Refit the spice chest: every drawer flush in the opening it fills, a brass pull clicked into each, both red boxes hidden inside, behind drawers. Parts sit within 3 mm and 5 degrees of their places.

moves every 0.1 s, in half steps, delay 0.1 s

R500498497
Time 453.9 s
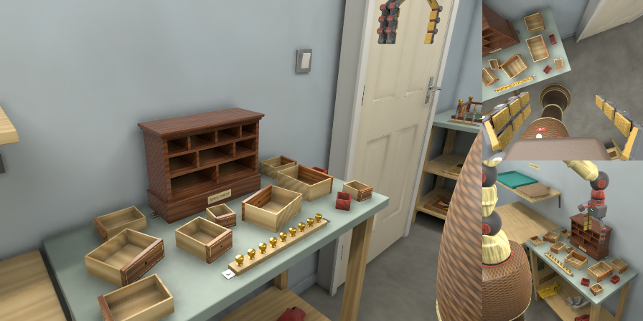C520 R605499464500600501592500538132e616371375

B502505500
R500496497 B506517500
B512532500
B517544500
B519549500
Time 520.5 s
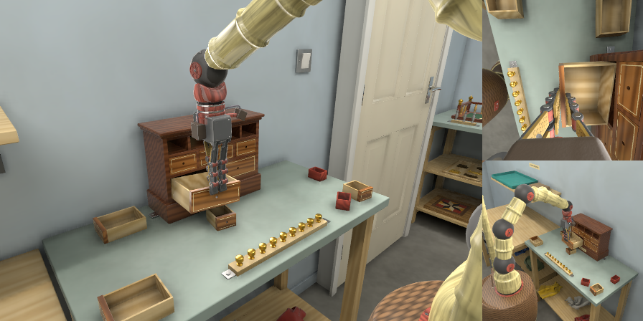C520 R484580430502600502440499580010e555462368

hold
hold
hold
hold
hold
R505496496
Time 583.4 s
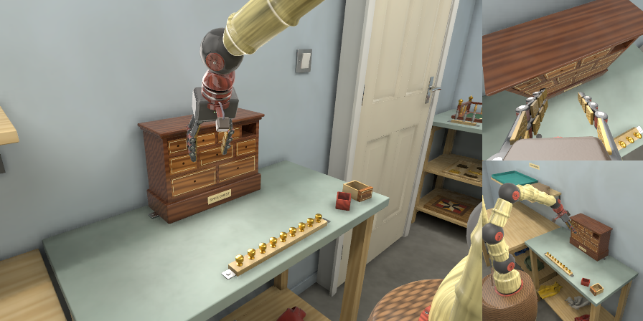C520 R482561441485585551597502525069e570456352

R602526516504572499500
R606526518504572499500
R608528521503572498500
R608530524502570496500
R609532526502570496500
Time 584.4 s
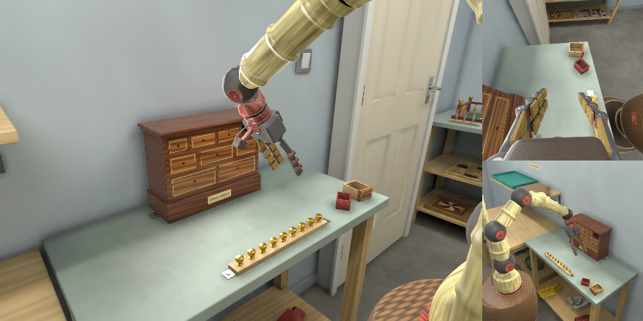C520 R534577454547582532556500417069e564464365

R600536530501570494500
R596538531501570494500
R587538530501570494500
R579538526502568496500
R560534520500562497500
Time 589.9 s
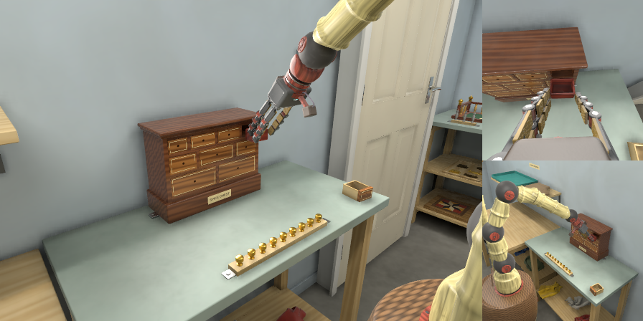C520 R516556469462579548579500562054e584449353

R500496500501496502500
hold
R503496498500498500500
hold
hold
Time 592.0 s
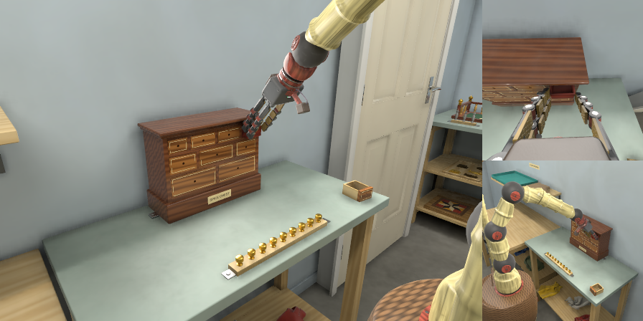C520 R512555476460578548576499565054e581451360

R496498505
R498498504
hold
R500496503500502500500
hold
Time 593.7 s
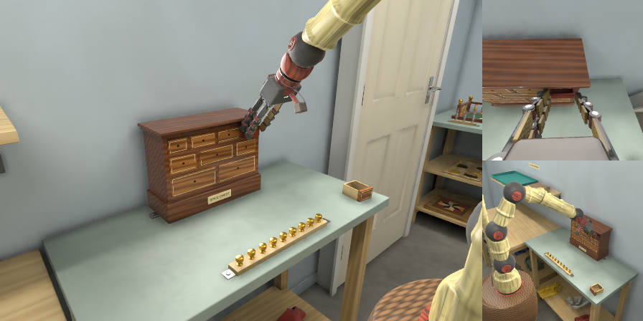C520 R511556477461579548576499565054e581451361

R500498503
hold
R501496502
hold
hold
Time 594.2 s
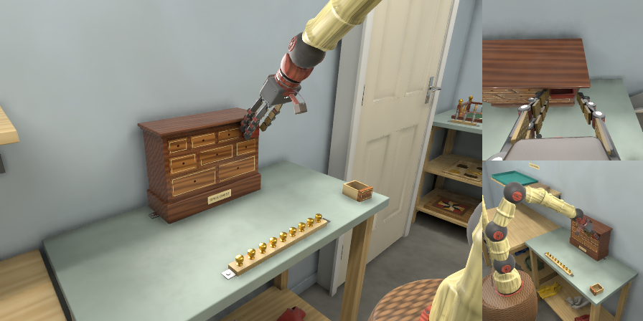C520 R511556478460579548576499565063e580452362

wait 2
R516496481500504503500
R532498469498504504500
R549506486
R552514519
R530516537
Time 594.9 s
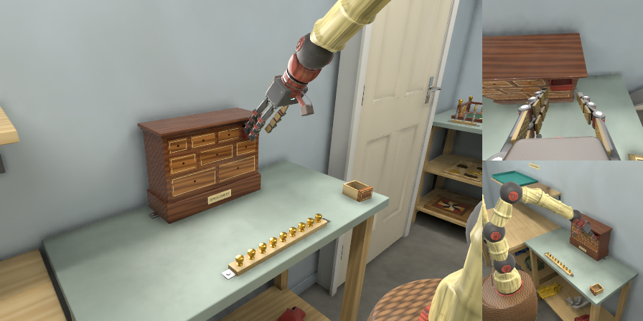C520 R516556474460578548577500564063e583451358

R503508530
R489498516
R492494509
R493494508
R493496510
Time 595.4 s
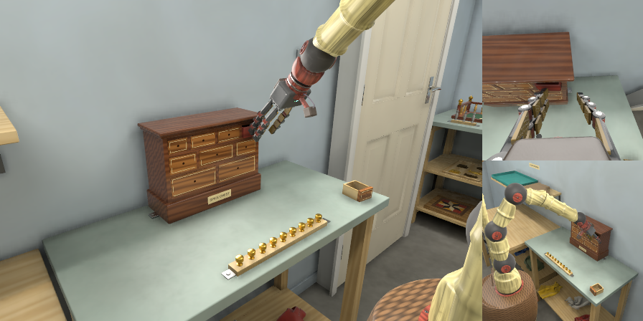C520 R518559481460578547577501564063e582453363

R494496509
R498496507
R500496503
hold
hold
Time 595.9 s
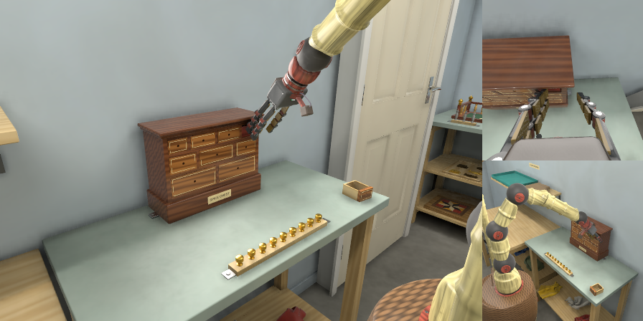C520 R516559483460578548577500564063e581453365

hold
R542510483499502498508
R583522471497504500500
R616532465496504498500
R623536471496506498500
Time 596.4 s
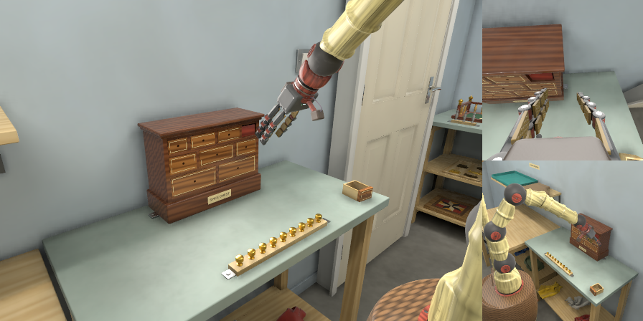C520 R526562480461579547578501563063e583453362

R625544477496506495500
R624548479496506495500
R627548480495506496500
R627548480494506495500
R628546481495506494500
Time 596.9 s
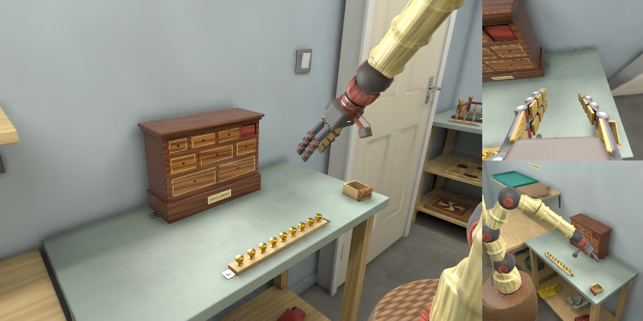C520 R558573474465582546581501559071e591455357

R627548483495506494500
R626550485494508495500
R624552485494508495500
R615554487494508495500
R600552487494508495500
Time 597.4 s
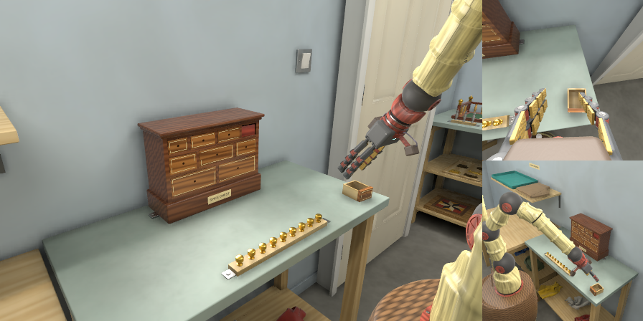C520 R589586470470585544584501555071e597459360

R561534492495506494500
R525512496
hold
hold
R500498497
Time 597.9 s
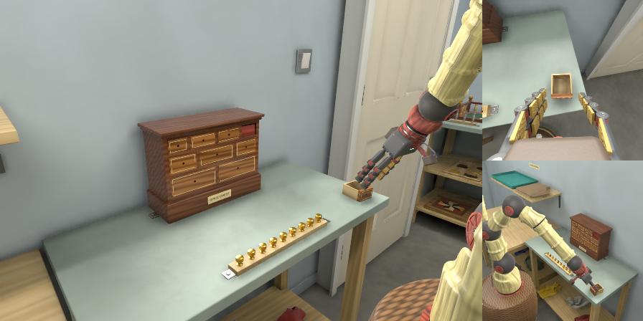C520 R600592469474587543585500552071e601461364

R499506498500502500500
R494522502
R491534504500502500500
R494538505
R495532504
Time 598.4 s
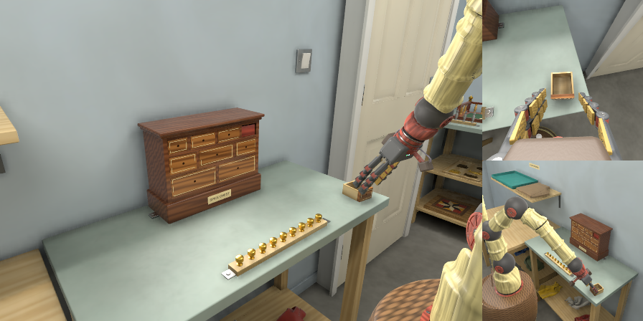C520 R599597470474587542586500551071e601463367

R498530501
R498524501502500499474
R500516500
R499506498
hold
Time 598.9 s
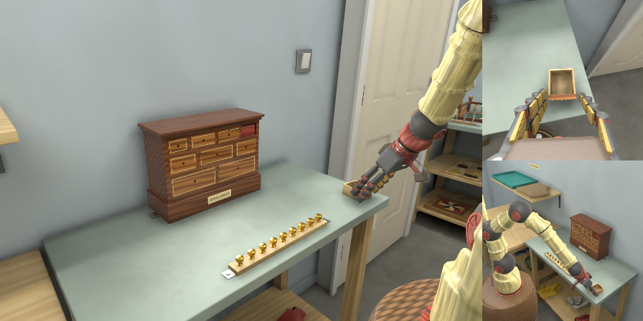C520 R598605471475587543586500551071e601467371

hold
hold
hold
hold
hold
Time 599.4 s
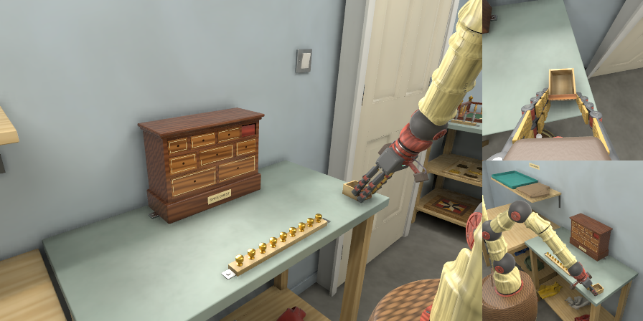C520 R598605471475587543586500551056e601467371

hold
R499498498
R498498497
hold
R498500497
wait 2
R478476494
R452452493
R422428493500500500500
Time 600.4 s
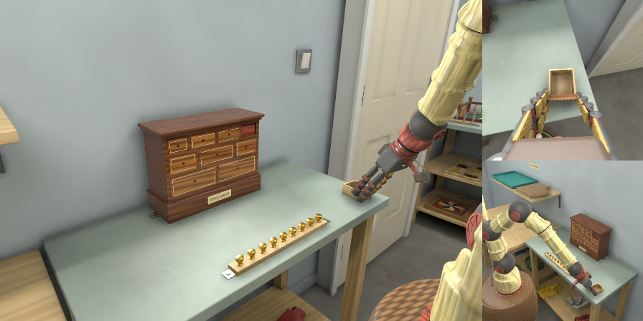C520 R597604470475587543586500551056e601467370

R402422489
R392422489498496501500
R389426488
R387428489500494503500
R386428491500492503500
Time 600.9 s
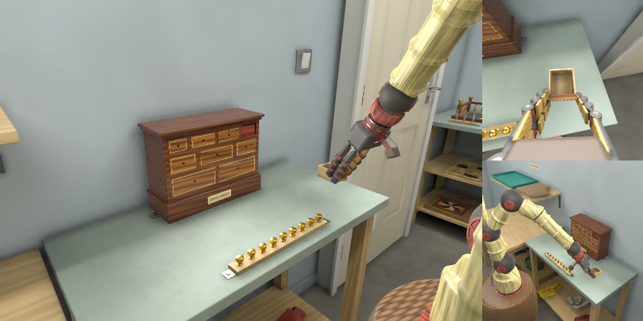C520 R573586468475587543586499552056e593456360

R386428491500490503500
R384430492498490501500
R385430493500492500500
R385430493501492502500
R388434497500490503500
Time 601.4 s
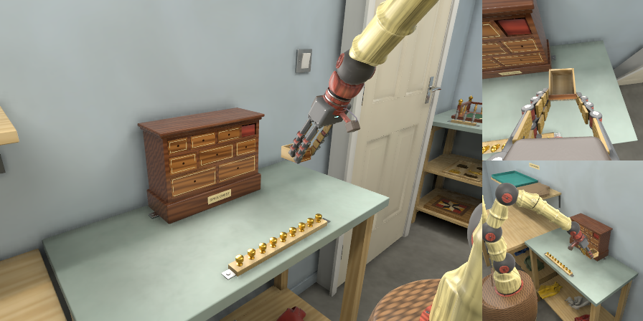C520 R544569466472587541582499557056e588450354

R396440498500490503500
R422456503500490503500
R451472504500492503500
R477486502
R491490502501498502500
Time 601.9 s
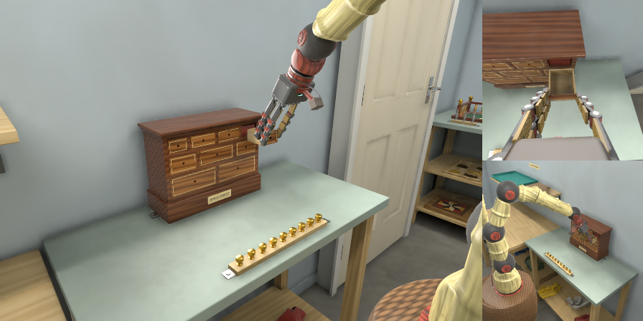C520 R521557466469587538578500563056e584449355

hold
R502496499
hold
hold
hold
hold
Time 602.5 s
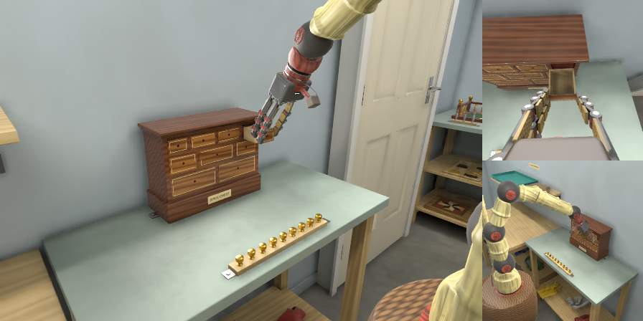C520 R519556466468587539577500564056e584449355

R506496501
hold
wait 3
R501496502
R500496507500502500500
R498496511
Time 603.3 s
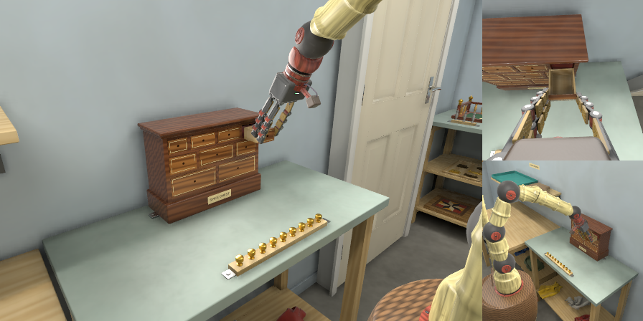C520 R519556467468587539577500564056e584449355

R497496510
R496494508
R496494505
R496496505
R496498508
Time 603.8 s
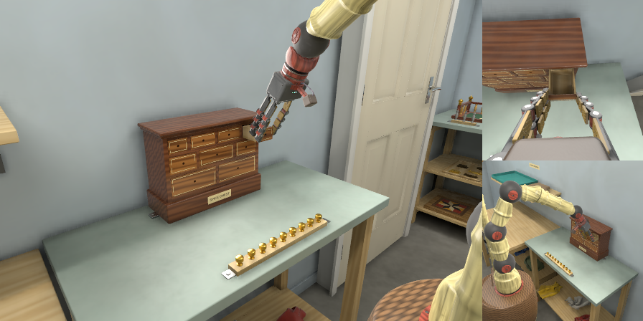C520 R518556469469587539578500563056e582450357

R496498508
hold
hold
hold
hold
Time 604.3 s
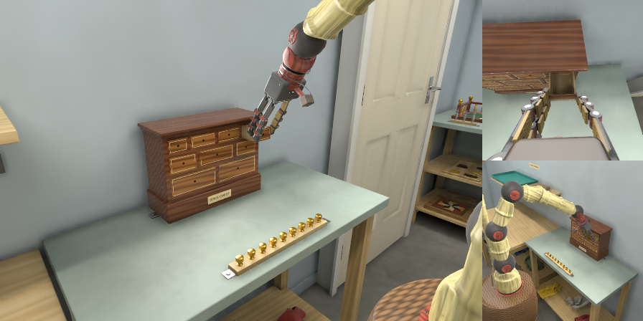C520 R517556471469587539577500563056e582450359

R501496502
R493496510
R482496523
R477496530
R479498528501500502510
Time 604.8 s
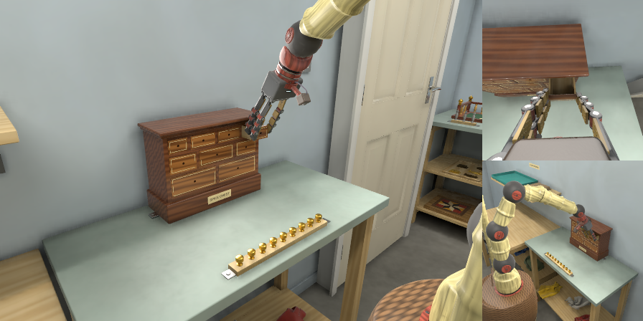C520 R514556474469587538578500563056e580451361

R489496518501500502509
hold
hold
hold
hold
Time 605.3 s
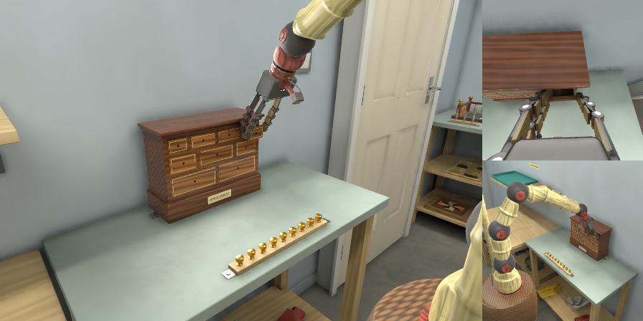C520 R512556477468586539578500563064e578452365

hold
R502498499
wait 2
R514498485
R524498472
R531496464
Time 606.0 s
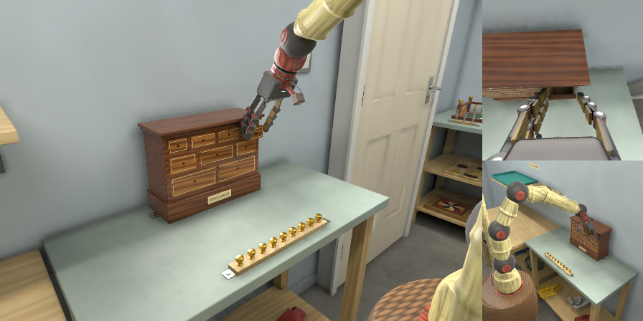C520 R513556476468587539578500563065e579452364

R530496470
R535506494
R537514520500498500500
R523510530
R500502527
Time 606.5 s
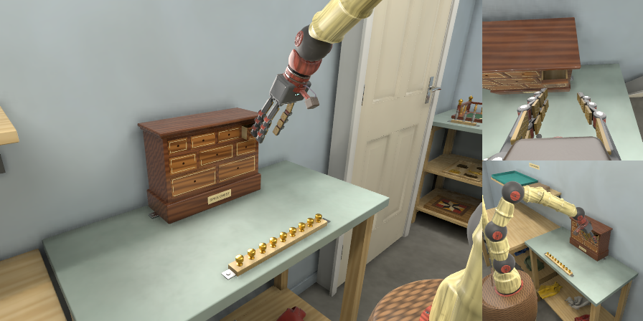C520 R521558474468586539577500564065e582451360

R484496525
R476496528
R481496524
R488498517
R494496509
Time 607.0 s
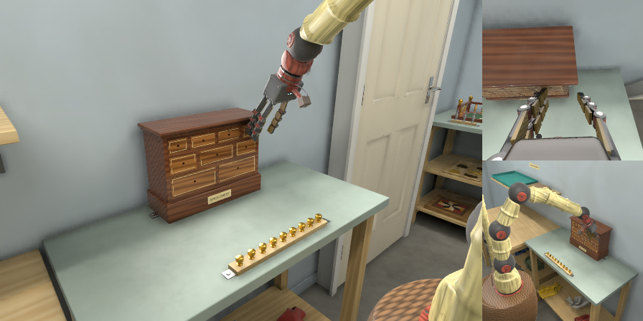C520 R516558481468587539577500564065e579453367

R496494505
hold
hold
R521504472495524496465
R542512443487548492500
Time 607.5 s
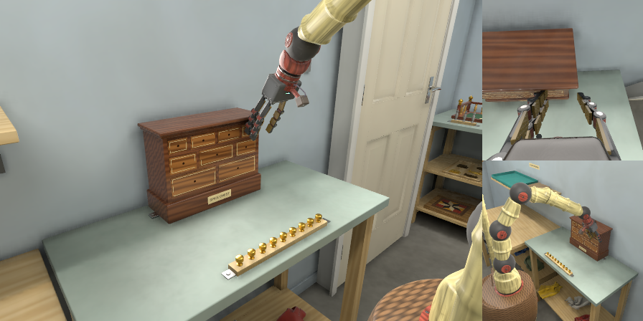C520 R516558482468587539577500563065e578453368

R559524418483562490500
R564532412480566490500
R569544411477568492500
R567548415476568495500
R565554417476568498500
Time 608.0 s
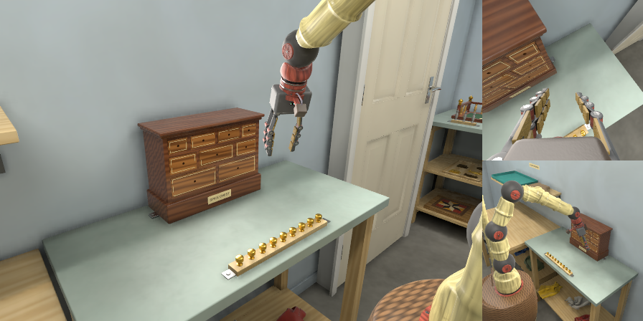C520 R530567462494594534599501514054e580450359

R563556418476568498500e498500507
R560560420477568502500e498502514
R556560428476566505500e499504518
R553564433477566510500e500510523
R547564442478566511500e500512527
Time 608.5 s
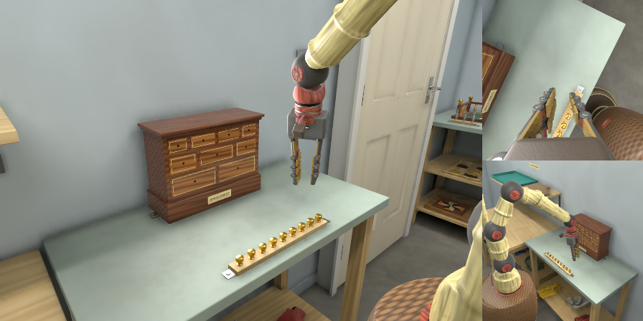C520 R544582443506599514590501457030e581450358

R536564455482562513500e501514534
R528560467486554511500e499516538
R515536484492534506500e497510530
R507512492497514502500e499506516
Re499502506
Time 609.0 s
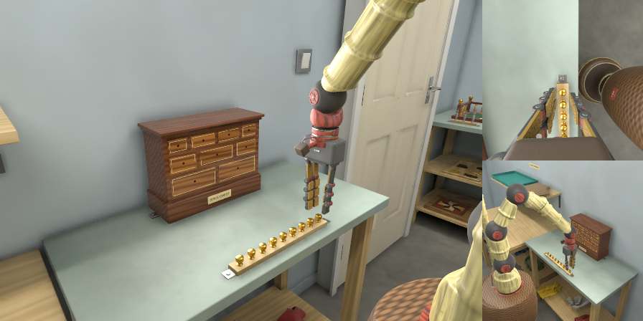C520 R551596435500600500564500423030e581453365

hold
hold
R505512504e499516508
R508528504
R508532501
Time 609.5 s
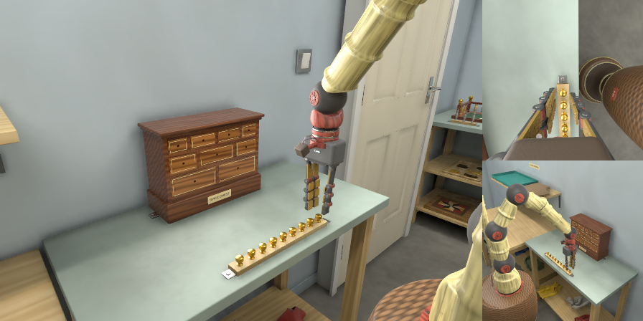C520 R551597435500600500564500423030e581454365

R503520500500500500478
R503514498
R502508499
hold
R502498499
